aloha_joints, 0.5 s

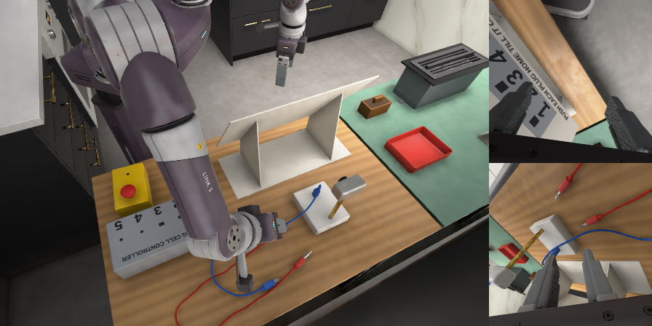R joints 41 66 0 82 -128 -52 -15, 500 -382 156, 34 53 -78, -81 -25 -53, 32. L joints -15 24 25 106 0 25 15, 403 94 215, 0 0 -100, 0 100 0, 94. Torso joints 821. Base. Camera 512 -635 720, -18 57 -80, 95 32 1
[-0.267, 0.415, 0.435, 1.849, 0.001, 0.443, 0.266, 1.00, 0.708, 1.152, 0.002, 1.426, -2.234, -0.915, -0.260, 0.34, 0.821, 0.000, 0.000, 0.000]

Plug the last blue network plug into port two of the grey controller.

[-0.267, 0.415, 0.435, 1.849, 0.001, 0.443, 0.266, 1.00, 0.828, 1.301, -0.083, 1.215, -2.366, -1.115, 0.427, 0.34, 0.821, 0.000, 0.000, 0.000]
